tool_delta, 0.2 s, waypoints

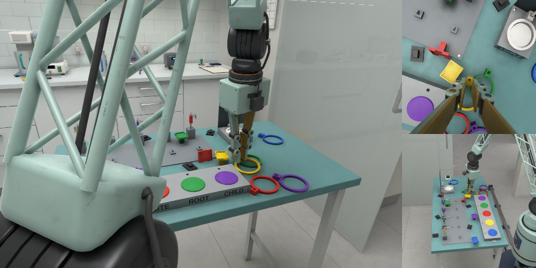R 131 377 697, 4 99 10, 82 -8 56, 15. Base. Camera 411, 1 41 91, 100 -2 0

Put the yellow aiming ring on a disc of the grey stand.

R502503478500500500496 B500500500
